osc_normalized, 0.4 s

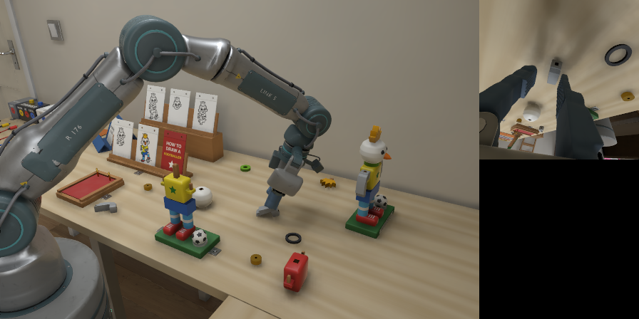R 598 56 807, -30 17 -94, -48 -88 0, 39. Camera 258 -709 1329, 29 86 -43, 94 -33 -3

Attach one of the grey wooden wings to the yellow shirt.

[-0.033, 0.034, -0.145, 0.002, 0.005, 0.006, 0.44]
